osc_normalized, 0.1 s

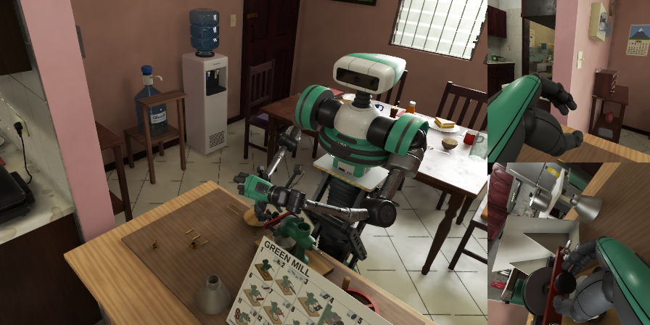R 396 -83 142, 15 99 6, 96 -13 -23, 39, tips 15 20 124, 24 74 125, 6 74 125, -10 40 66, -21 39 60. L 515 -138 323, -28 -81 -52, -65 56 -52, 30, tips 15 -24 125, 23 -69 126, 6 -70 126, -10 -40 66, -21 -39 60. Base. Camera 1264 553 1026, -62 -58 -52, -70 71 4

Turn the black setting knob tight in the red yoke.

[0.000, -0.003, -0.003, -0.032, -0.187, -0.013, 0.23, 0.001, 0.014, 0.000, 0.000, -0.012, 0.000, 0.000, -0.012, 0.000, 0.000, 0.000, 0.000, 0.000, 0.000, 0.000, 0.000, 0.000, 0.000, 0.000, 0.000, 0.000, 0.38, 0.000, 0.000, 0.000, 0.000, 0.000, 0.000, 0.000, 0.000, 0.000, 0.000, 0.000, 0.000, 0.000, 0.000, 0.000, 0.000, 0.000, 0.000]
